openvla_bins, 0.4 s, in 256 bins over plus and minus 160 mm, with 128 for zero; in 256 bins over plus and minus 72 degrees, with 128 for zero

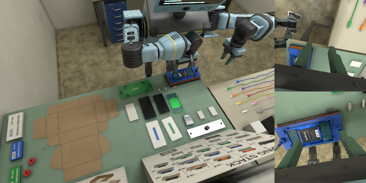R 272 -139 948, 1 53 85, -95 26 -15, 81. L 518 -184 929, 0 53 85, 28 82 -51, 36. Base. Camera 867, 0 -52 -85

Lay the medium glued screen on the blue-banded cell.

65 185 107 128 128 128 188 128 128 128 128 128 128 84 128 128 128
